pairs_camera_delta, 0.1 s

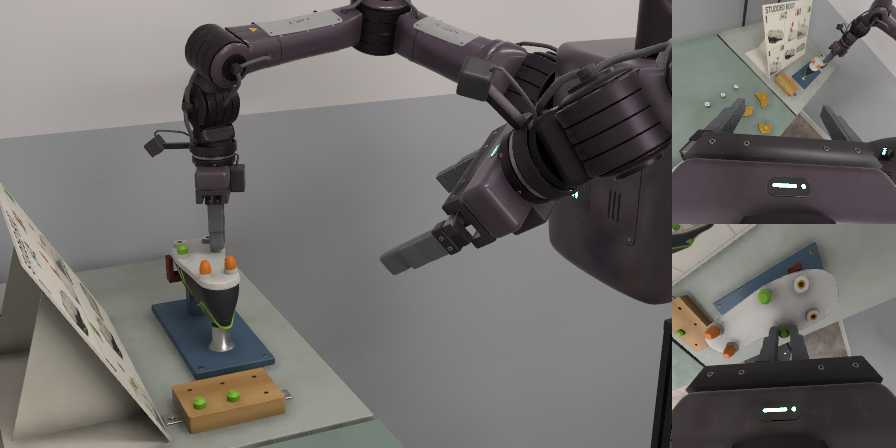R -180 22 1473, 0 94 33, -3 -33 94, 16. L 80 -6 862, -59 33 74, 47 -61 64, 110. Base. Camera 656, -1 -94 -33

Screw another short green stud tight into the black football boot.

R: position x=-1 y=+0 z=+1 rotation rx=-0.3 ry=+20.3 rz=+7.0 grip=-16 | L: position x=+0 y=+0 z=+0 | base forward=+0 left=+0 turn_left=+0.0
